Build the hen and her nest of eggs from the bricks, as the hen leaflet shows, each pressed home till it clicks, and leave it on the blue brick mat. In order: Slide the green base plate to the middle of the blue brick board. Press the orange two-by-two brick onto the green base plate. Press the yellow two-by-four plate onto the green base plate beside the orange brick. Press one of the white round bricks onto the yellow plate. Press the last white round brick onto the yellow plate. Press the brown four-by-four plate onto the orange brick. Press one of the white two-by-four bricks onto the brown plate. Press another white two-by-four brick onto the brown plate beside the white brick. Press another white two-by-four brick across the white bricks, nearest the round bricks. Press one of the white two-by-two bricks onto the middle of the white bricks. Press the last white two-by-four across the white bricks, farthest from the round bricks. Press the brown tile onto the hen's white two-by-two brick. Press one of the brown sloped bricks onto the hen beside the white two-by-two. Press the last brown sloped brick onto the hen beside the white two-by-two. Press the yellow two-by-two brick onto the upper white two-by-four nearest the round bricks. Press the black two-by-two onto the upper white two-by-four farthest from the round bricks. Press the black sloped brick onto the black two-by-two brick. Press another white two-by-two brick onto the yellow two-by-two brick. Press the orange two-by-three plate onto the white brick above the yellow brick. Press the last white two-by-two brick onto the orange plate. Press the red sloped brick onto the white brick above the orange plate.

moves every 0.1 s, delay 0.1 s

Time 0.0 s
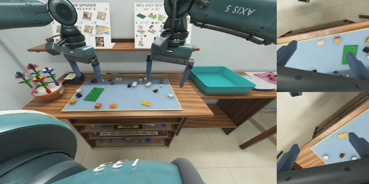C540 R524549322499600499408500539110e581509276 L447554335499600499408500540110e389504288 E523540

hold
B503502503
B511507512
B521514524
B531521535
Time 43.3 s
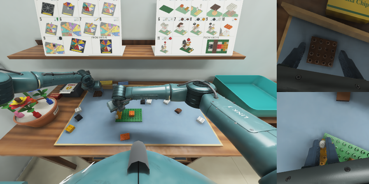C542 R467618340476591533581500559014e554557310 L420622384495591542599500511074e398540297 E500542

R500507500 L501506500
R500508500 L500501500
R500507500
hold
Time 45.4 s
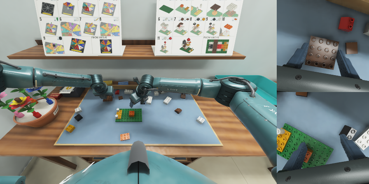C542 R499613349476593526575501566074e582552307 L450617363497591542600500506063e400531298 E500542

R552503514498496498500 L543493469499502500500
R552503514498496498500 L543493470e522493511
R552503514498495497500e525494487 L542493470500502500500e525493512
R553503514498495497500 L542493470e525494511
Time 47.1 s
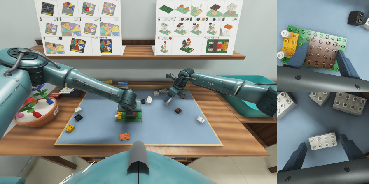C542 R551617363480597516564500577074e606550294 L490616334500591542600500500063e423530308 E500542

L500505501
L500508501
L500511501
L500511501
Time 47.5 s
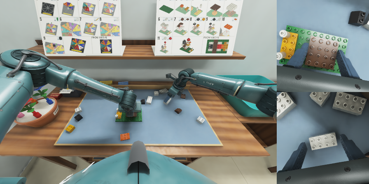C542 R551617363480597517564500577074e606550294 L490618335500591542600500501063e424532309 E500542

hold
hold
hold
R500506501 L500503500
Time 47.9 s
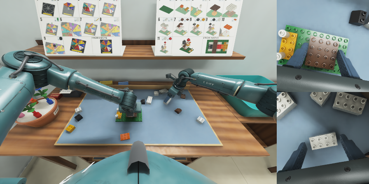C542 R551617363480597517564500577074e606551294 L490619335500591542600500500063e424532309 E500542

R500512500 L500500500
R500514500 L500499500500500500500
R500512500500501500500
R500508500
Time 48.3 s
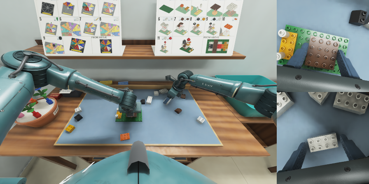C542 R551621363480597516564500577074e605552294 L490618335500591542600500501063e424532309 E500542

hold
R500500499
R500500499500500500460 L500500500500500501510
R500500500500500500460
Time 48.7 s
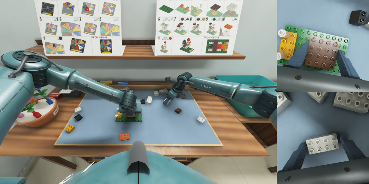C542 R551623363480597517564500576074e605553294 L490618335500591542600499501063e424532309 E500542

R500500500500500500460 L500499500500500500500
R500500500500500500460
R499499500500500500490 L500499500
R495493498500502500490 L500493501
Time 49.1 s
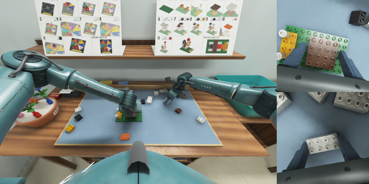C542 R551623363480597517564500576062e605553294 L490618335500591542600500501073e424532309 E500542

R488488494500504500490 L499486505
R476488487500510499500 L497485518500501500500
R463491481500515500500 L495489533500502500500
R457493478499517500500 L493495542500503500500
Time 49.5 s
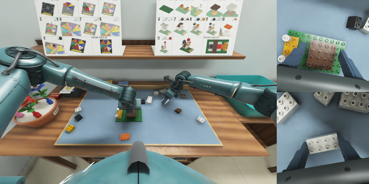C542 R548620361481597518568500573062e604551295 L489614337500591542600500500073e423529308 E500542

R457493477499517500500 L492500546500503500500e499502500
R457492477499517500500 L492503546500503500500e504506502
R457492477499518500500 L492504545501503500500e506510503
R457493477500518500500 L492504545501503500500e508510503
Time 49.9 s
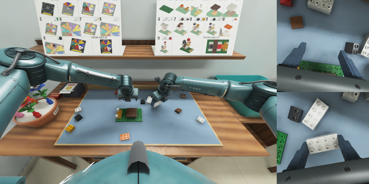C542 R529616351487597521584500554062e597550300 L486613355502591542600500496073e423530308 E500542

R457493477500518500500e467497516 L492503546500504500500
R456492477499518500500 L492503545500503500500
R456492478499517500500 L493503542501503500500
R457493477499517500500 L495505531
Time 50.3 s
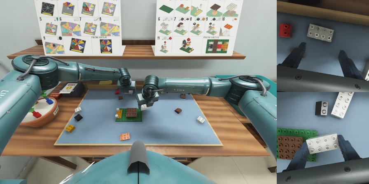C542 R508612339494597523597500526062e583549307 L482615378504591541600500491073e428536310 E500542

R460494478500517500500 L498507517
R471501484500512501500 L499505507500501500500
R484508492500507501500
R494508497
